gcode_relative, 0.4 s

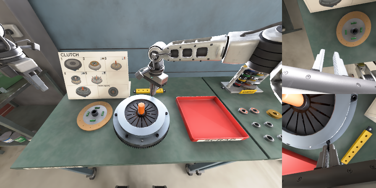R 486 -64 141, 0 0 -100, 73 68 0, 5. L 419 419 233, 0 0 -100, -34 -94 0, 24. Base. Head 0 45. Camera 121 0 490, 71 0 -71, 0 -100 0

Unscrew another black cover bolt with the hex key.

T1 G91 G1 X1.7 Y4.5 Z0.2 A-0.3 B0.3 C44.8 S0.4
